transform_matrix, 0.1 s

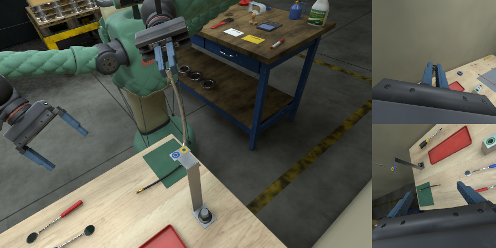R 718 -559 268, 55 35 -76, -3 -90 -43, 110. L 882 -317 463, 87 -47 -17, -49 -85 -19, 9. Camera 1215 -494 671, -62 37 -69, 59 80 -10
right matrix: 0.836 -0.026 0.548 0.718 -0.254 -0.903 0.346 -0.559 0.486 -0.428 -0.762 0.268; gripper: 0.110
left matrix: 0.054 -0.495 0.867 0.882 -0.254 -0.847 -0.467 -0.317 0.966 -0.195 -0.171 0.463; gripper: 0.009

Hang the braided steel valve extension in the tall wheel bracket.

right matrix: 0.836 -0.026 0.548 0.718 -0.254 -0.903 0.345 -0.559 0.486 -0.428 -0.762 0.268
left matrix: 0.054 -0.495 0.867 0.880 -0.254 -0.847 -0.467 -0.318 0.966 -0.195 -0.171 0.459; gripper: 0.000
